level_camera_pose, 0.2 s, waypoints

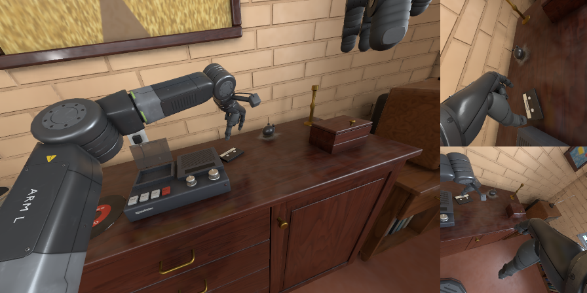R 134 -6 165, 0 100 0, 50 0 87, 96, tips 15 -12 123, 21 106 124, 4 106 125, -13 107 122, -28 104 102. L 21 221 527, -22 96 17, -59 1 -81, 52, tips 15 -1 125, 15 -93 126, 6 -44 74, -10 -40 66, -21 -39 59. Camera 342, -7 46 88, 99 15 0
R534498291500600500550500587096t500500500i500500500m500500500r500500500l500500500 L505555382478596517441501419052t500500500i500500500m500500500r500500500l500500500

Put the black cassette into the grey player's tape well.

L507556384482598510456501410054t500502500i500499500m500500499
